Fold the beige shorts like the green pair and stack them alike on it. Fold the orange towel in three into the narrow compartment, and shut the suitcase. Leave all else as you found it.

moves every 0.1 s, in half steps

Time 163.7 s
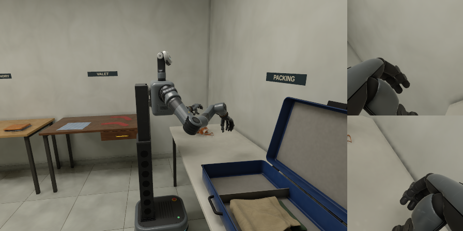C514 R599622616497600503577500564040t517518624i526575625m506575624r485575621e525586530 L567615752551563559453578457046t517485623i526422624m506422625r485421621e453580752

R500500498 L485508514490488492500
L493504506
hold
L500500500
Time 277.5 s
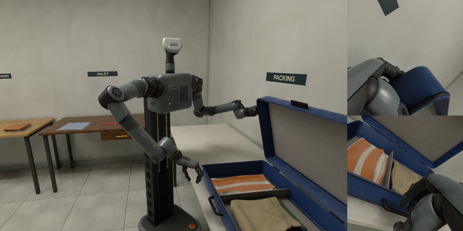C514 R521637473516599496596483480028t517525624i526569625m506569625r485569621e426534475 L635564544492480402403526503094t517509623i529399625m506397625r482398621e550594651

L438510491503506481500
L440514492503504481500e435518465
L442518492503506481500e450508484
L442520492503506481500i500497499e465498501
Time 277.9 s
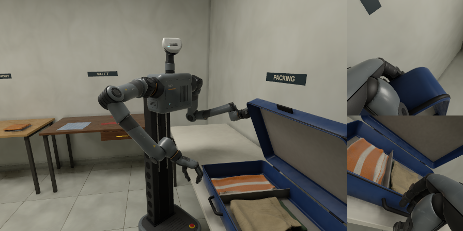C514 R521638472517599496596483480028t517525624i526569625m506569625r485569621e426534475 L621568542486485402408539507094t517509623i528401626m506397625r482398621e536599644

L442522492503506481500e472494511
L443524494505506480500e477492514
L445526493505506480500e482492517
L445528493505506480500e485490520
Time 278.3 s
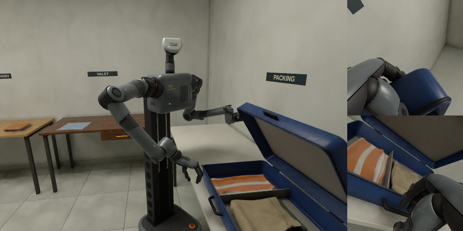C514 R521638472517599496596483480028t517525624i526569625m506569625r485569621e426534475 L609573540481491402415552512094t517510623i528401626m506397625r482398621e530597646

L445532493505506480500e489488521
L447532493505506480500e491490521
L449536492506506482500r500499500e484494510
L453538493506504482500m500499499e477496500
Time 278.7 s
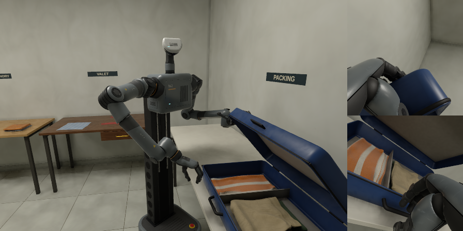C514 R521638472516599496596483480028t517525624i526569625m506569625r485569621e426534475 L597580539477498403424563517095t517510623i528401626m506397625r482397621e526595650

L453540493505504480500e480494501
L453540493507506480500i500496499m500499500e489494507
L455542493508506482500t500498501i500497499m500500501e500492515
L457544494506504482500t500499500i500496498m500499500r500499500e502494514
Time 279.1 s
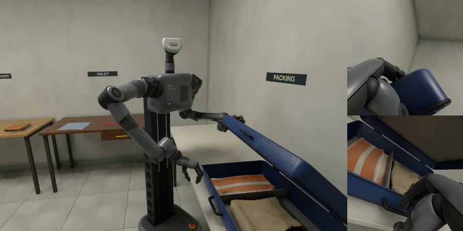C514 R521638472517599497596483480028t517525624i526569625m506569625r485569621e426534475 L586589537474505404435572522096t517511622i529398625m506396625r482397621e523594651

L459546494506504482500i500497499m500499500r500498500
L459550494508504482500
L461550493508504482500t500496502i500499500r500500499e504496509
L463552493508504482500t501496502m500499500r500499500e514496513
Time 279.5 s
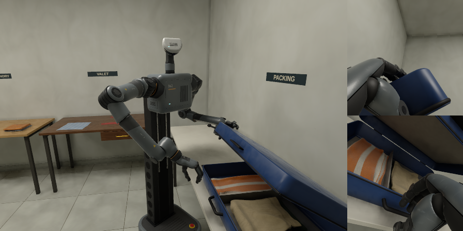C514 R521637472517599496596483480028t517525624i526569625m506569625r485569621e426534475 L577599536474513404446580526096t516513622i529395624m506395625r482395621e521593651

L466552494507504480500r500499500e507498504
L468552496508504482500t501497501i500499500m500499500e509500504
L470554495508504482500t500497501m500499500e517500508
L472556495510502481500t500497501m500499500r500499500e513502503
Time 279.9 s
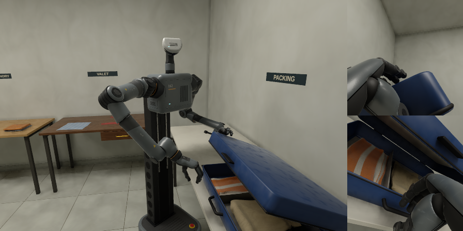C514 R521637473516599496596483480028t517525624i526569625m506569625r485569621e426534475 L570611535474522406458585531096t517513622i529396624m506395625r482394621e523593652

L474556494510502481500t500497501i500498499m500498500
L476556496508502482500
L480552495508502482500t500496501e511504493
L483548496508502483500e524502504
